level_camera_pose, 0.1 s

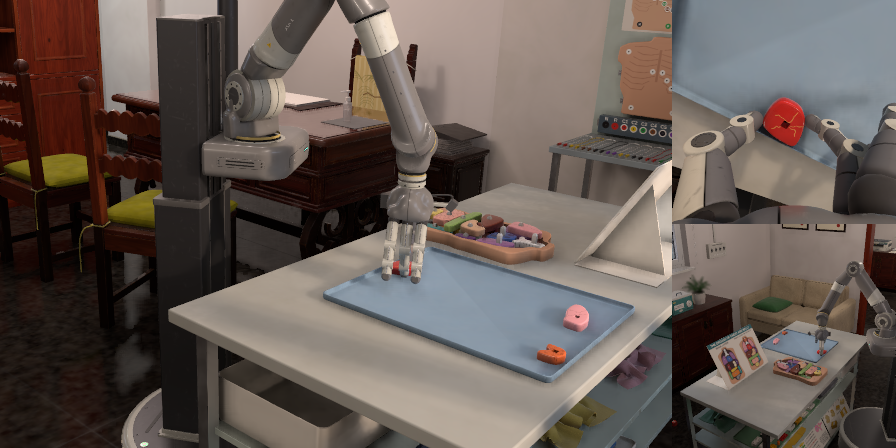R 179 602 1588, 0 100 0, -19 0 -98, 57, tips 0 -41 176, 30 124 157, 0 39 178, -30 124 157. Base. Camera 1450, 1 31 95, 100 -4 0
R545650647500600500481500402057t500500500i500500500m500500500r500500500 B500500500

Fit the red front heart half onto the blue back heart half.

R545650647500600500481500402041t500506499i500497502m500491498r500497503
